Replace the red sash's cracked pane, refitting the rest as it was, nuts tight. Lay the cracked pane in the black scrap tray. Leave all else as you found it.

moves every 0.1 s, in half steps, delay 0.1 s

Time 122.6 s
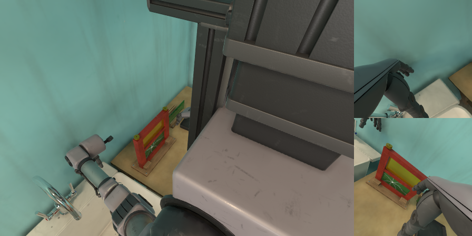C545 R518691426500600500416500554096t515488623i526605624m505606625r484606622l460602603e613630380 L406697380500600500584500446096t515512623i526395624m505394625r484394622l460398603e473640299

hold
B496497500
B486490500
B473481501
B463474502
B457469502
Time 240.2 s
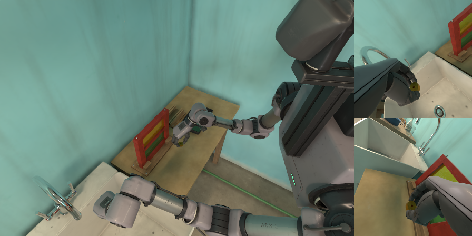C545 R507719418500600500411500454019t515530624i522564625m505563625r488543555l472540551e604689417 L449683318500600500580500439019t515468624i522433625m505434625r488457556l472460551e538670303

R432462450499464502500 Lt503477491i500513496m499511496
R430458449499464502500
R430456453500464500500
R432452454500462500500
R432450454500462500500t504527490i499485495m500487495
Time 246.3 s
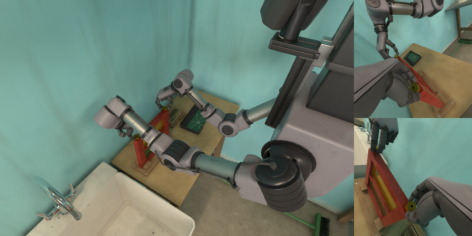C545 R488687458500600499400500504025t515526624i522566625m505565626r488543555l472540551e567671412 L455686406500600500432500427024t515471624i522432625m505432625r488457556l472460551e505650353

R503500502503404499500t501498500i500503500m500504500 L504504500500420500500t500503500i500496500m500496500
R502500501500388500500 L503502499500402500500t500502499i500498500m500497500
R502498504500386500500t500498500m500502500r500500501l500500501 L502502501500396500500m500500499
R501496505499388502500t500502500i500498500m500497500r500497511l501497509 L502502504500394500500t500498500i500502500m500502500r500503510l501503509
R500498504497404501500t500503500m500498500 L501500503500402500500t500497500i500505500m500505500
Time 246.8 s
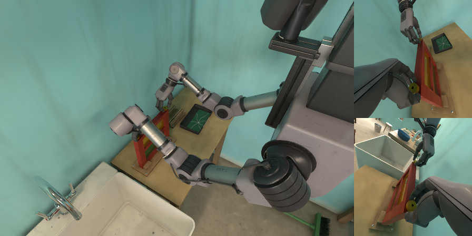C545 R488687459500600501441501419029t515524624i522569625m505568626r488542558l473539553e561656432 L456687406501600500513500401029t515473624i523430625m505430625r488458557l472461553e522670350

R499498502497428501500t501515497i499493499m500493498r500499507l500499505 L502500501499420502500
R502498501500486500500t503531488i499485495m500486493r500501499l500501499 L500500500499484502500t500498500i500505500m500505500l500500502
R503500499500546500500t505541479i498478492m500479490r500500497l500500497 L498502499499552502500t501494499i500503499m500504499
R500502496500586500500t504532485i498481493m500483492r500500497l500500498 L496500495497592501500t502480493i499509497m500510496r500499498l500500498
R500500496501604498500t504525489i499485495m500487494r500500497l500500498 L499500497498606499500t503468486i499515494m500514493r500500497l500500497
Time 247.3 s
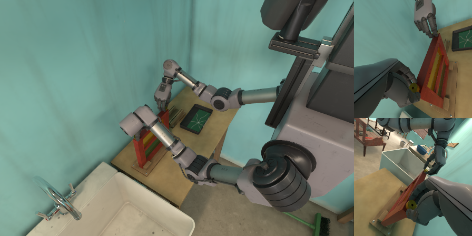C545 R488687459500600500438500422018t515532623i522566625m505565624r489540563l473538556e561657432 L456687406500600499509499400021t516470624i522435625m505434625r489460565l473463559e521669350

R499500495500612500500t503523491i499486496m500488495r500500497l500500498 L498500496500608500500t502471488i499514495m500513494
R498500496500614500500t503520492i499488496m500489495r500500497l500500498 L497498498503604499500t502473489i499513496m500514495r500500497l500500497
R498500496500610500500t503519493i499490497m500491497r500501497l500500498 L496498500501594498500r500500497
R497500498500594500500t503518494i499491497m500492497l500501498 L497496501501574498500t502475490i499511496m500513495l500500498
R498496499502554501500i499492498r500501498l500501498 L499494502500542500500t501478492i499511497m500512495r500499497l500500498
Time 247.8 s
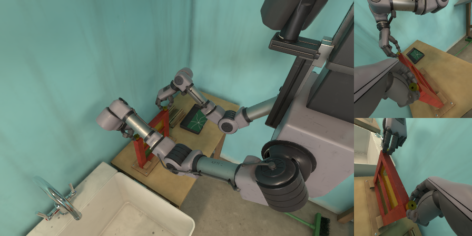C545 R488687458500600499401500513020t514530623i522565625m505565624r488541558l473538553e567671411 L455687405500600500426500432018t516468624i522436624m505434625r489460560l473463555e504649353

R498494499502520501500r500501498l500501498 L499492502t501481493i499509497m500510496l500499498
R498494499t504518494 L501492503t500483494i499508498m500509496r500499497l500499498
Lt500485495i500506498m500508497r500499498l500499498
R497494501500500500500r500501499l500501499 Lt500486496i500505499r500499498
Lt500486496m500507498r500499499l500499499
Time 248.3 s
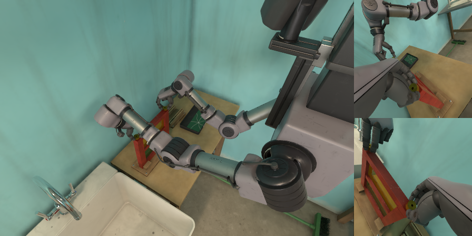C545 R488687458500600500401500517020t515531623i522566625m505565625r488542556l472539551e567672409 L455686405500600499425500434019t515469624i522436625m505434625r488458557l473462552e503647354

R496496500500496500500t502514496i499493498m500494498 L499494502502496501500t500490497i500503499m500505498
R495498501500470500500t501505499i500498499m500498499 L500498504502476501500t500496499i500501499m500502499
R492500505500440500500t499500500i500501500m500501500r500499501l500499501 L502500508500452500500t501500500i500499500m500499500r500501501l500501501
R480500514499426502500t500500499 L516500512500440500500
R470500515499432502500t499501499i500502500m500502500 L527500514501444498500t501499499i500499500m500498500
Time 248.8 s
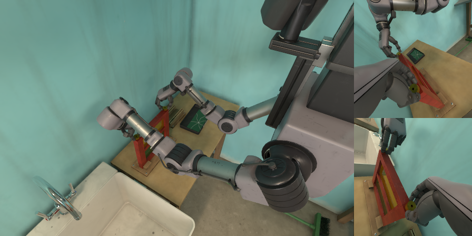C545 R487687459501600500402501481027t515524624i522566625m505565624r488542556l473539552e566668419 L457686406499600500447499415026t514475625i522435625m505433625r488459557l473462552e509657351

R485500486499458502500i500502500m500502500 L500502523501466498500t501497499i500498500m500498500
R509500454499484502500t501505499i500504500m500504500 L461502526500488500500t500496499i500496500m500496500
R533502464i500502500m500503500 L446500496t497493498m500497500
R550500495t506510498 L461500465t495489498i500499500m500499500
R535502528t502505499r500500501 L497502458t499497499i500499500r500500502l500500501
